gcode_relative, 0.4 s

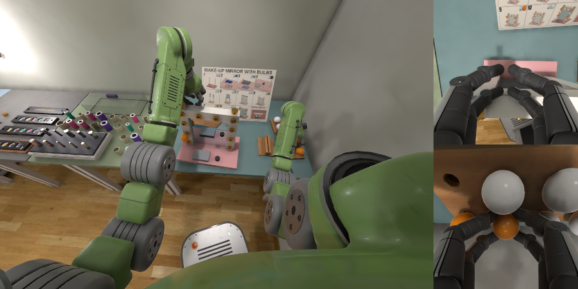R 437 -570 825, -11 -45 -88, 97 -24 0, 17, tips 18 -16 147, 18 17 147, -18 17 147, -18 -17 147. L 623 -69 1070, 31 -15 -94, -43 -90 0, 4, tips 19 10 146, 18 -10 146, -18 -11 147, -18 11 147. Base. Camera 105 -22 1470, 55 -15 -82, -27 -96 0

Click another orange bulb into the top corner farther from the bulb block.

T1 G91 G1 X-0.6 Y-0.8 Z-0.3 A0.0 B0.0 C0.0 S0.0
T1 M100 (thumb) 0.1 13.0 -6.6
T1 M100 (index) 0.0 -17.6 -8.4
T1 M100 (middle) 0.0 -17.8 -8.3
T1 M100 (ring) 0.0 18.4 -8.8
T2 G91 G1 X0.0 Y0.0 Z0.0 A0.0 B0.0 C0.0 S4.6
T2 M100 (ring) 0.0 -1.2 -1.2
